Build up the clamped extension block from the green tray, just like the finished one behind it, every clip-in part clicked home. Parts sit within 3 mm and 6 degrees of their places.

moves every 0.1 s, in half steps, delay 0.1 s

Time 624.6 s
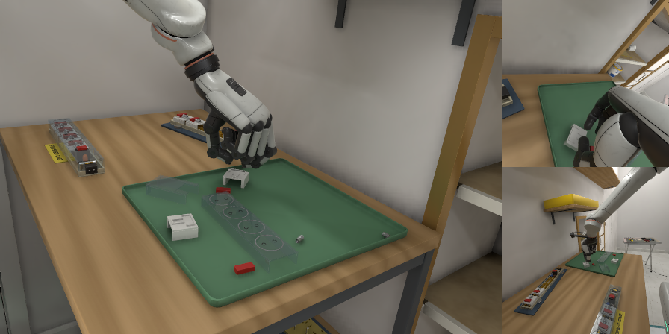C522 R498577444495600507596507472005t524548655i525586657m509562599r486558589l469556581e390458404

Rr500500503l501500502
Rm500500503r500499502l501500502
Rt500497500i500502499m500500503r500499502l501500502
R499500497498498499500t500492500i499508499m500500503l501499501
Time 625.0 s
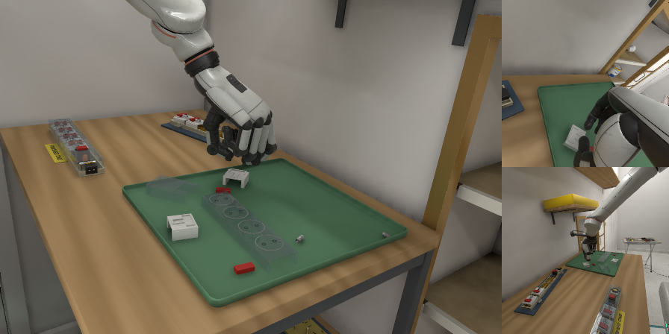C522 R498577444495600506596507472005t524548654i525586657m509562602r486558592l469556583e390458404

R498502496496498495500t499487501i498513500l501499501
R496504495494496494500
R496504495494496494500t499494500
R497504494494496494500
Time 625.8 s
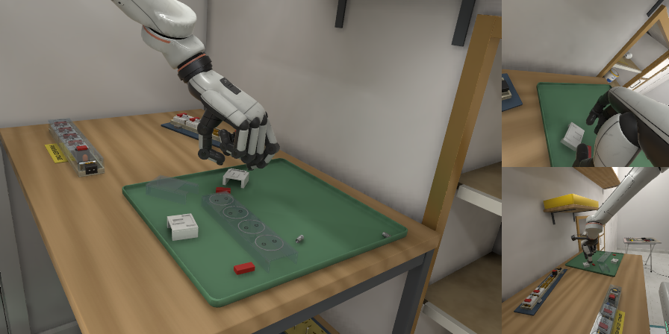C522 R498579442501600500597499475025t523534655i523599657m509562605r486557594l470555584e389457404

R503506506
R505514515
R505516515499502502500
R502512508
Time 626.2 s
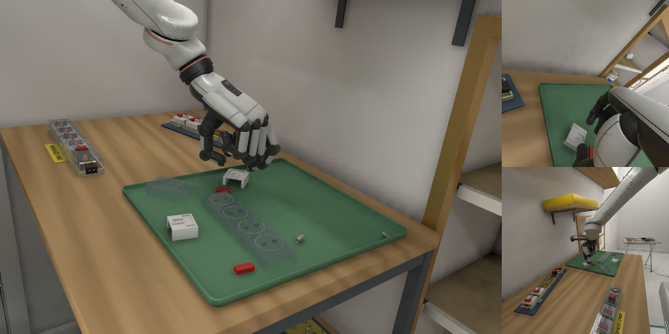C522 R498581444500600500597500475025t523534655i523599657m509562605r486557594l470555584e392459406

R500516504
R499518502
R498514499
R498508499
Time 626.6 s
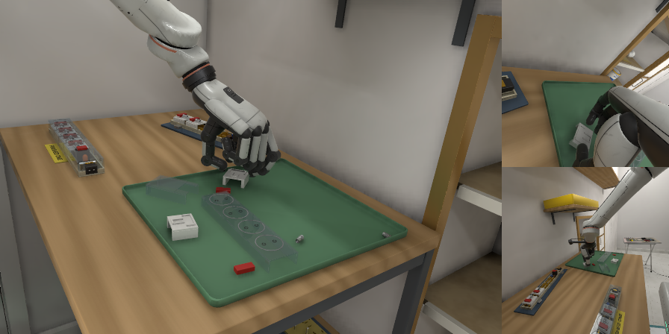C522 R499585445500600499597500474025t523534655i523599657m509562605r486557594l470555584e394459408

R498504499
hold
hold
hold
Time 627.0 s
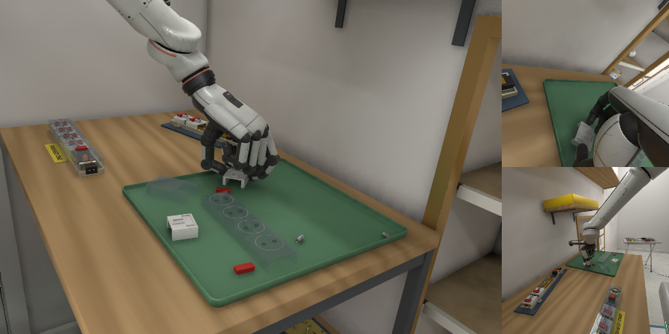C522 R499586445500600500597500474025t523534655i523599657m509562605r486557594l470555584e394460408

Rt502508500i501494500
hold
Rt501503500i500498500
Rt501505498i501495497m500500499r500500499l500500499
Rt500504498i501496497m500500496r500500496l500501497
hold
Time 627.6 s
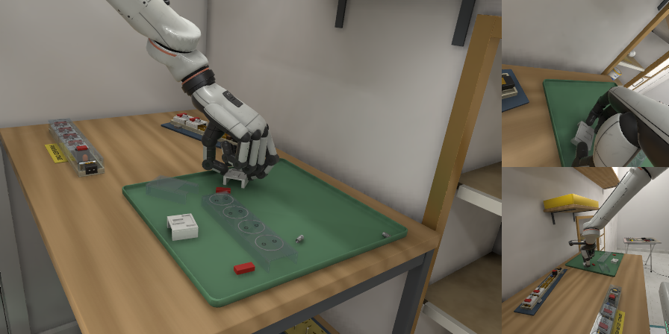C522 R499585445500600500597500474021t524537655i524596657m509562604r486557593l470556584e394460408

R499496497i500497499m500500496r500501497l501501497
R499492497r500501498
R498486499
R500482500
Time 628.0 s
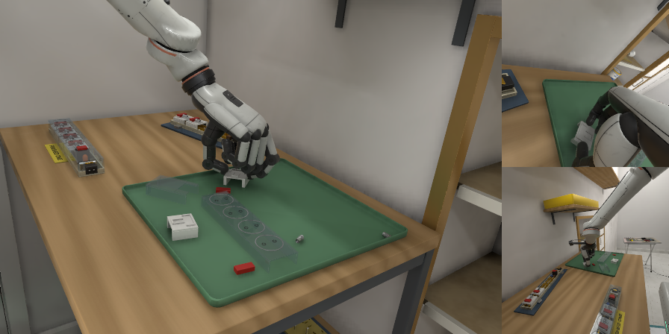C522 R499585445500600500597500474021t524537655i524597656m509562600r486558589l470557580e394459408

R500476500t501505499i501495499m500500499r500501498l500500499
R498470499
R498466499t501506498i501494498m500500498r500501498l500500498
R500468500t500508497i501494498m500500497r500500498
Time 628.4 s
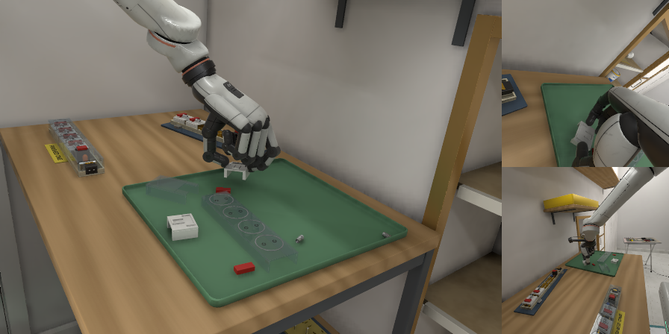C522 R499579445500600500597500474021t524537655i524596656m509562599r486558587l470557579e391458406

R501476498
Rt500509497i501493498m500500498r500501498l500500499
hold
R498500499t501510496i501491497m500501498r499501498l501501498
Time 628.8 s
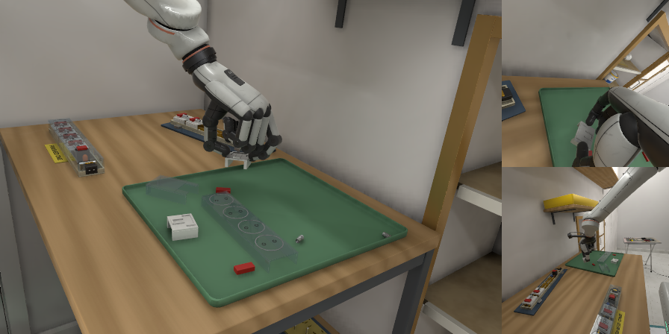C522 R499575445500600500597500474020t523538655i524596656m509562596r486559586l469557578e389458405

hold
R497498505502496501500t502511496i502490496m500501498r500501498
R494498515502492501500
R490498533500484500500t502513496i502489496m500500498r500501498l500501498
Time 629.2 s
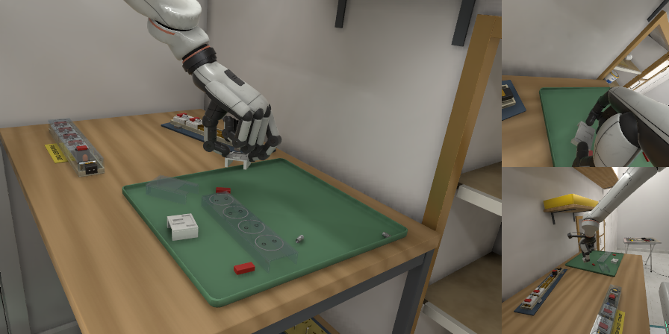C522 R498575446499600500597501476021t524538655i524596656m509563593r486560583l470558576e389458405

R482496559503474499500
R474496584504464500500t501514495i502488496m500500498r499501498
R468496602503454502500t501514494i502487495m500500498r500501498l500500499
R466496614503448502500
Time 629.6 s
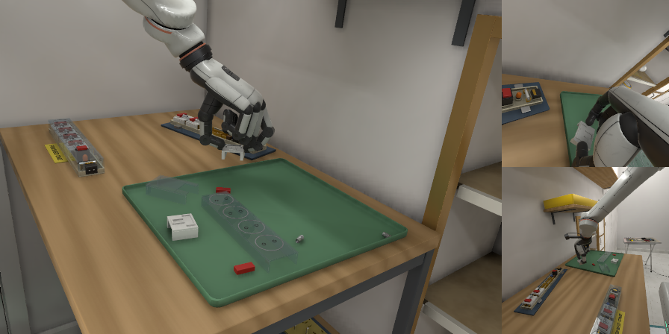C522 R494575461499600501600501498021t524538655i525596657m509563591r486561581l469559574e389458407

R466494619503448502500
R466496619505448503500
R466496622507446504500
R467496620508446502500m500501499r499500499l501501499
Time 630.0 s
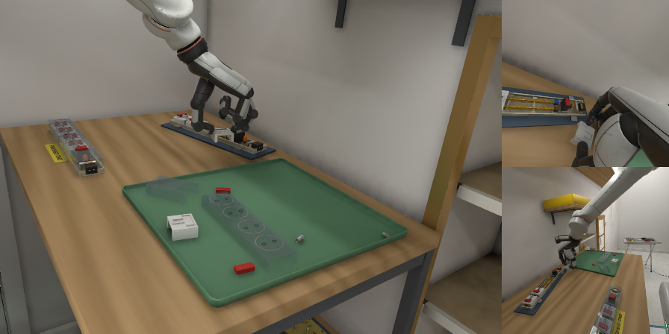C522 R487575487497600500593503537021t524538655i525596657m509563590r486561580l469559573e392460413

R467496617507448504500
R469498605505454503500
R475502587505462503500
R481504561505472503500
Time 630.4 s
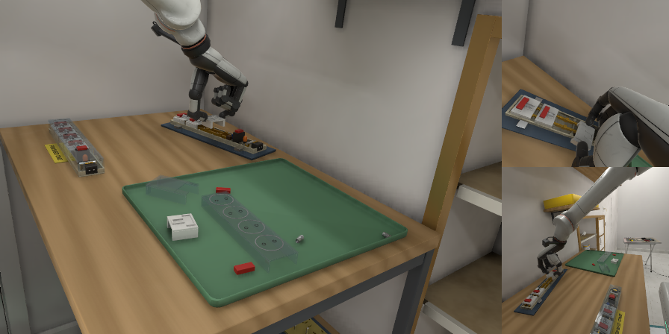C522 R480575511495600499574504568021t524538655i525596657m509564589r485561580l469560572e397464422

R489506535506484501500
R496504514506492501500
R502506501
hold
